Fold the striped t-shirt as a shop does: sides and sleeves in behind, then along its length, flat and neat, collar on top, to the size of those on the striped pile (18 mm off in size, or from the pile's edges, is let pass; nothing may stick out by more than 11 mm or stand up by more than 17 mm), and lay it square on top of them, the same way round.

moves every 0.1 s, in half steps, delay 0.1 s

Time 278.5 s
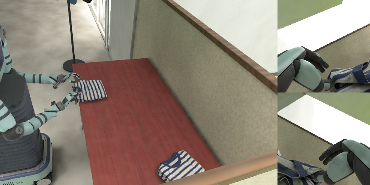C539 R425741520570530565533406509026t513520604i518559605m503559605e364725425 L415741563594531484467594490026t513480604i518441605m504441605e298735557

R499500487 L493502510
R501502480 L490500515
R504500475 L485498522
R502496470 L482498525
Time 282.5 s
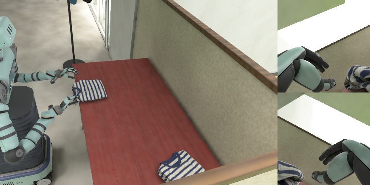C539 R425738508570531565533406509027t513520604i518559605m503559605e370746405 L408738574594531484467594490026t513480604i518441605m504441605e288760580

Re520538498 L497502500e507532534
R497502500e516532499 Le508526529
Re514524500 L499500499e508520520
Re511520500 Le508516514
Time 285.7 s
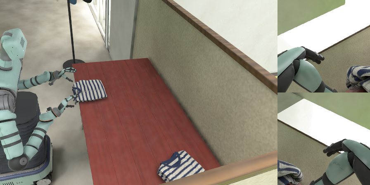C539 R422739505570527566529405508081t512491603i518587605m503588605e372757401 L404739572595529489470595491080t512509603i518413605m503412605e287774571

R489512491502496493500 L482510492506492495500
R493512496503496492500 L488510493506492495500
R499514499503498492500 L492510494503492494500m500499501
R499516499503498492500 L495512494503492494500
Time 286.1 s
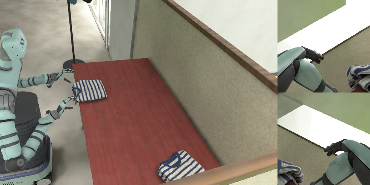C539 R420741504569521569523403506081t512490603i518589604m503589605e370756399 L400741571597525496475597493080t512510603i518411604m503411605e282771576

R497518500503498492500 L496512496504494493500
R499520501503498492500 L497514497503494492500
R499522501503498492500 L499518496503492492500
R499522501502496493500 L499520496504492493500
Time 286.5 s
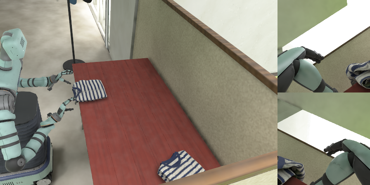C539 R420745504569515571516401504081t512490603i518589604m503589605e370757400 L400743570598519502481598494080t512510603i518411604m503410606e281770580

R499520501502496493500 L497518494504494493500
R499520501502498490500 L497518494503494492500
R497518503502498490500 L500520494502494493500
R497514503503498492500 L502520493503494494500
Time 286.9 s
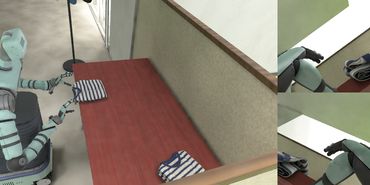C539 R420749504568509572510401503081t512490603i518589604m503589605e371757401 L399747569599513508487599496080t512510603i518411604m503410606e282770582

R498512504503498494500 L499516493504492493500
R498510510503498494500 L499516493503492492500
R498508516502498496500 L500514492503492492500
R499506523500498497500 L505510487503494494500
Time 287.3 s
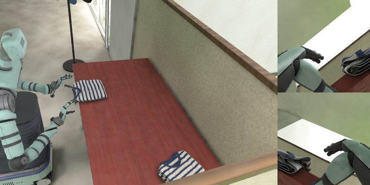C539 R419751505567503574504400501081t512490603i518589604m503589605e373759403 L400750568599507514493600498080t512510603i518411604m503410606e284771580

R499506528502498496500 L509510483502494496500
R498506530500500494500 L513508476502494496500
R499504531500500497500 L515508469502494496500
R499502528500498497500 L517506471502494496500
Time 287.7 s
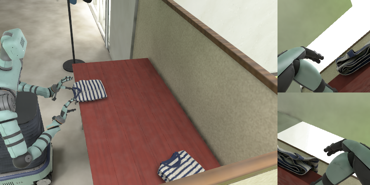C539 R419752511567501574501400500081t512490603i518589604m503589605e375762409 L402752564598503519497600499080t512510603i518411604m503410606e287774575

R496502525 L517504471502496496500
R496500523 L514502474e522506488
R497502520 L509500478e517504498
R495502515 L506502483500500500500e511504498
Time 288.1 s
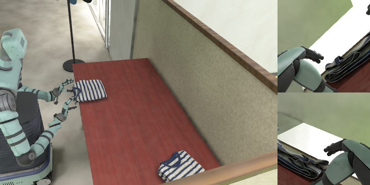C539 R419752517566500575500400500081t512490603i518589604m503589605e376764414 L406753558597500523500600500080t512510603i518411604m503410606e293776570

R497500511 L505502487e509502495
R497500508 L502500490e506502495
R497502506 L500502494e503500497
L500502497e501500499
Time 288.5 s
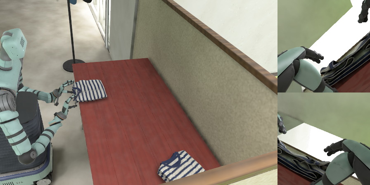C539 R419752520566500575500400500081t512490603i518589604m503589605e377765416 L407752555597500523500600500080t512510603i518411604m503410606e295776569

Le501500499
hold
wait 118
R500500500t500508501i500493501m500496500 Lt500497501i500507501m500504500
Rt500510501i500488501m500491500 L500502500t500492501i500512501m500509499
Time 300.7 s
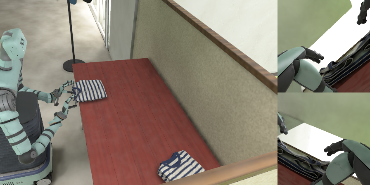C539 R419753521566500575500400500081t512490603i518589604m503589605e377765416 L407753555597500523500600500080t512510603i518412604m503410606e295776569

R501502501t500509501i500493501m500487500 L503502500t500489501i500507501m500511500
R501502501t500507500i500495500m500495500 L503500500500498500500t500494500i500505500m500510500
R501502501i500496500m500495500 L501500501t500496500i500503500m500505500
R501502501t500506500m500499500 Lt500499500i500500499m500500499
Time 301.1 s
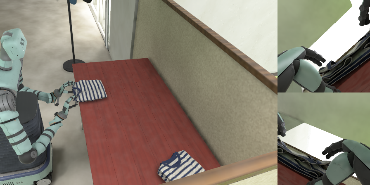C539 R419753521566500575500400500064t513501604i518578605m503578605e377765417 L408753555597500524500600500065t513500604i518422606m503422605e295777568

R501502501t500501500m500498500 L501502501t500494500i500503500m500501500
R501500501m500499500 L503502500t500498500i500501500
R501500501501500501500 Lt500497500i500503500m500502500
Rm500499500 L500500500t501500500i500500501m500501500
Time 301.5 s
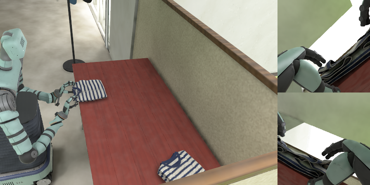C539 R420753521566500575500400500060t513504604i518576605m503576605e377765417 L409753555597500524500600500060t513497605i518425605m504424605e296777568

Lt500501500i500499500
Lt500501500i500499500
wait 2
R500496500499500499500 L499494501e503500509
R499492499 L497488500e504500513
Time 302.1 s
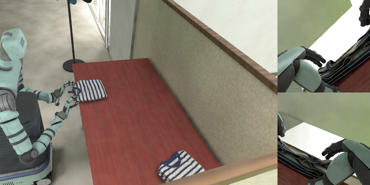C539 R420753521566500575500400500060t513503604i518576605m503576605e377765417 L409752555597500524500600500060t513497605i518424605m504424605e296777568

R492488497 L494484497e501498510
R486486497 L489484497e496498507
R486484497 L489484497
R489482497 L492484497
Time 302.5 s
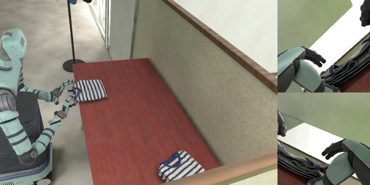C539 R419750521566500575500400500060t513503604i518576605m503576605e377765416 L408749555597500524500600500060t513497605i518424605m504424605e296776570

R499480499 L497484500
R504482502 L503484503
R508484503 L506486503
R511484503 L507488502e514502509
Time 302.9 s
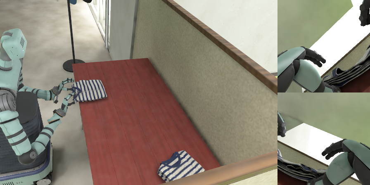C539 R419746521566500575500400500060t513503604i518576605m503576605e377764416 L407745555597500524500600500060t513497605i518424605m504424605e296777569

Le511500512
L500500500
hold
hold
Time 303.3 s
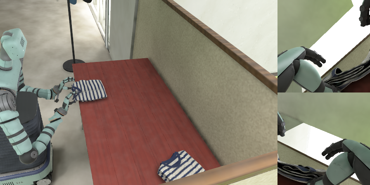C539 R420744521566500575500400500060t513503604i518576605m503576605e378764416 L409743555597500524500600500060t513497605i518424605m504424605e297777570

hold
hold
Rt500506500i500495500m500495500 L497502500500502497500t500495500i500504500m500505500
R499504501500500497500 L499504501
R499506501t500506500i500495500m500495500 L500506500500500497500i500504500m500505500
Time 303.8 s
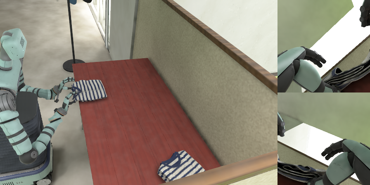C539 R420744521566500575500400500055t513506604i518573605m503573605e378764416 L409744555597499523501600500056t513495605i518426605m504427605e297777571

R499506499500500497500t500505500i500495500m500495500 L499506499500500497500t500496500i500505500m500505500
R499506499502500496500t500505500i500495500m500495500 L499506499500500497500t500496500m500505500
R499506499t500504500i500495500m500495500 L497506500500500497500t500496500i500505500m500505500
R497506500501500499500t500504500i500495500m500495500 Lt500496500i500505500m500505500
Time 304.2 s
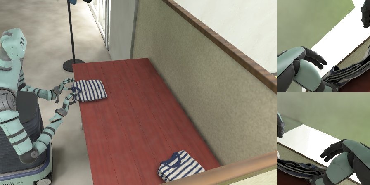C539 R420745521566498575497400499042t513512604i518567605m504567605e379764416 L409745555597497523503600500045t513490605i518432605m504433605e298777572

R497506500500500497500t500504500i500495500m500495500 L500504500503500497500t500496500i500505500m500505500
R500504500500500497500t500504500i500495500m500495500 L500506500502500496500t500496500i500505500m500505500
R500506500500500497500t500504500i500495500m500495500 L497506500500500497500t500496500i500505500m500505500
R497506500t500504500i500495500m500495500 L497506500500500497500t500496500i500506500m500505500
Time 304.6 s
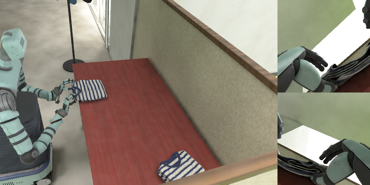C539 R420746521566496575495400499032t513516604i517561605m504561605e379764417 L409746555597495523505600501035t513486605i518438605m504439605e299777573

R497506500501498499500t500504500i500495500m500495500 L497506500t500496500i500506500m500505500
R497506500502500496500t500504500i500495500m500495500 L499506499501500499500t500495500i500506500m500505500
R499506499502500496500t500504500i500495500m500495500 L499506499502500496500t500495500i500506500m500505500
R499506499t500504500i500495500m500495500 L497506500t500495500i500506500m500505500
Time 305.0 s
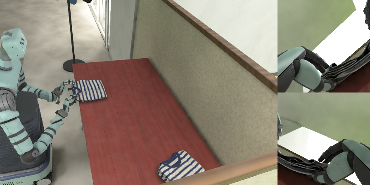C539 R420747521566494575493400498021t513521604i517555605m504555605e379764417 L409747555597493523507600502023t513481605i518445606m504445605e299777574

R499506501500500497500t500504500i500495500m500495500 L500506500t500495500i500506500m500505500
R497504500t500504500i500494500m500495500 L500504500500500497500t500495500i500506500m500505500
R499504499500500497500t500504500i500494500m500495500 L497504500502500496500t500495500i500506500m500505500
R499506499502500496500t499504500i500494500m500495500 L497506500t499494500i500507500m500505500
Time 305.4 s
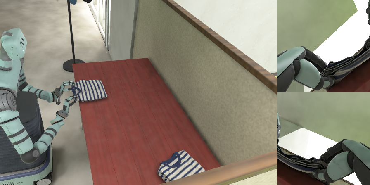C539 R420748521566493575491400498011t513525604i517548606m504549605e380764417 L409747555597491523509600502011t513476605i518452606m504451605e300777575

R499506501t499505500i500494499m500495500 L499506501501500499500t499494500i500507499m500505500
Rt500505500i500493499m500494500 Lt500494500i500507499m500505500
Rt500506500m500494500 L499502499t500492499i500506498m500506499
Ri500495498m500493499 Lt500496499m500506499
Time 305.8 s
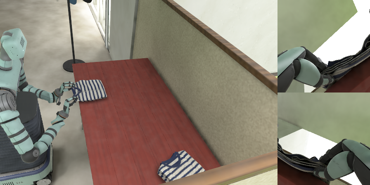C539 R420748521566491575490401497004t513527605i518543606m503544606e380764418 L409748555597490522510599503003t513473606i518458606m504456606e301776576

Rt500508498i500496499m500496498 Lt500491498i499503499m500503499
R499502499t501514496i499493498m500495497 Lt501487496i499507497m500504497
Rt501517494i498490496m501494496 Lt501482495i498509497m500505497
hold
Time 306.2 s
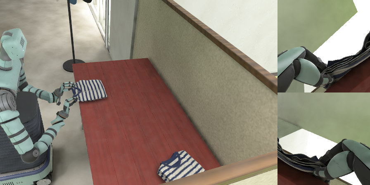C539 R420748521566491575490401497002t513527606i518542606m503543607e380764418 L409748555597490522510599503002t513472606i518457606m503457606e301776575

Lt501484495
Li500510496
hold
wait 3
R497498500 L497500500
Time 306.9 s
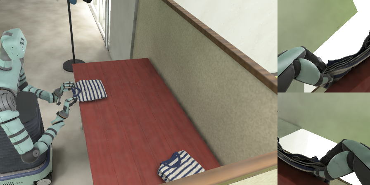C539 R420748521566491575490401497002t512527605i516542605m504542606e380764418 L409748555597490522510599503002t513471606i519457606m503457606e301776575

R497496500500500503500 L497496500499500501500
R500490500500500506500 L499490501498500504500
R500486500498500507500 L500486500498500507500
R499482499497502508500 L500480500497498508500
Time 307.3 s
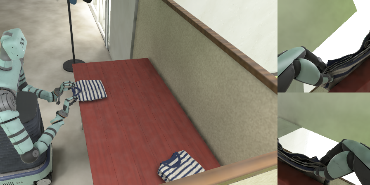C539 R420747521566493575493400498002t512527605i516542605m504542606e380764418 L409747555597492523507600502002t513471606i519457606m503457606e300776575

R499476499497502511500 L500476500497498511500
R500470500497500514500 L500472500497500514500e489502477
R501466501495500515500 L500466500495500515500e494502476
R501464501494500517500 L501464501494500517500e496502463
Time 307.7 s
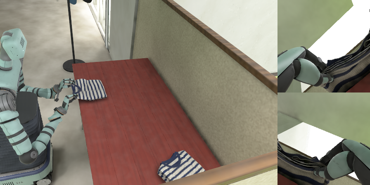C539 R421741521567502575503400501002t512527605i516542605m504542606e378764416 L409741555597503523497600499002t513471606i519457606m503457606e298777570

R503464500497500517500 L503464500494500517500e496500443
R504466502497500517500 L506466500495500518500e500498415
R507466502494500517500 L507468504495500518500e505492388
R510468502495500515500 L508466506494500514500e517492418
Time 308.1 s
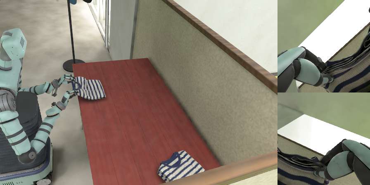C539 R422733522565514574516401504002t512527605i516542605m504542606e376765417 L411734555596518523483598495002t513471606i519458606m503457606e297777557

R510470502497500514500 L508466503494500511500e534506507
R510470505497500514500 L511470503497500514500e553518577
R513468505495500515500 L513470505497500517500e571516590
R515462505495500518500t502517495 L515464505495500518500e584506575
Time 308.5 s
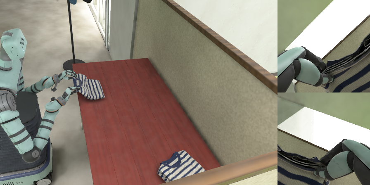C539 R425726522563524574527404507002t512527605i516541605m504542606e381764419 L413726557593528522473596491002t513472606i519458606m503457606e304778555

R515458505495500518500 L517458503495500518500e593496555
R517456506495500518500 L520456506495500518500e598488531
R521456508495500518500 L522456506495500518500e609476543
R524454508494500517500 L527454505495500518500e629452590
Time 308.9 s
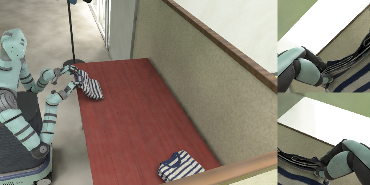C539 R429717524559535573541409511002t512527606i516541605m504542606e392758422 L418717558588542521460591488002t513472606i519458606m503457606e324778567

R525452509492500518500 L527452508495500518500e639416630
R527452508495500518500 L524452511492500518500e627390630
R525454506497500517500 L524452511494500517500e604382602
R525454506495500515500 L527452508494500517500e581388572
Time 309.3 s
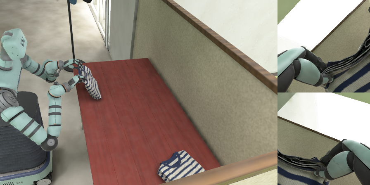C539 R435707525554546571552416515002t512527606i516541605m504542606e404749428 L424707559582554519448584485002t513472606i519458606m503457606e353761592

R527454508495500515500 L527454508495500515500e562398549
R525454509495500515500 L525454509495500515500e548408534
R527456508497500514500 L525454509495500515500e539418524
R527456508495500513500 L527454508497500514500e532426517
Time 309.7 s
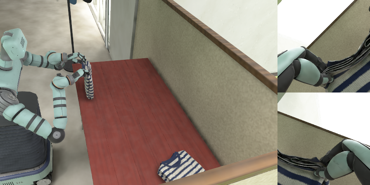C539 R441697527547555569562424518002t512527606i516541605m504542606e414739435 L430696562575564517439577481002t513472606i519458606m503457606e368738604

R525456506495500513500 L525456506495500513500e527434511
R521458505497500511500 L521460508495500510500e520440509
R518462505498500507500 L517464506497502508500e512446510
R513470505500500506500 L514470503498502507500e508454509
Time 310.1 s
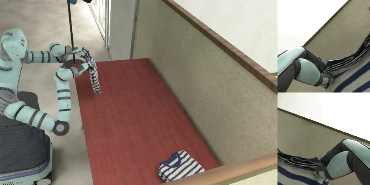C539 R447687529542561568569430520002t512527606i516541605m504542606e420728439 L436687563569571515432570479002t513472606i519458606m503457606e374722607

R510476502500500506500 L510476502498500504500e505464506
R507482502 L507482502e503478503
R504490502499500501500 L504490502499500501500
R500496500 L500494500
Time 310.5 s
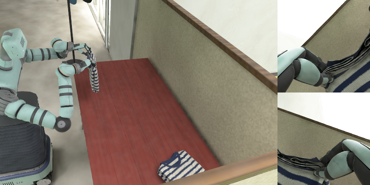C539 R449682530540562567571433521002t512527606i516541605m504542606e422723441 L438682564566573514430568479002t513472606i519458606m503457606e375713608

hold
R499500499
hold
hold
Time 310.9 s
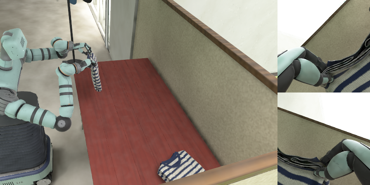C539 R450682530540563567571433521002t512527606i516541605m504542606e422722442 L438682564566574514429567478002t513472606i519458606m503457606e375712608

hold
hold
hold
R497500500
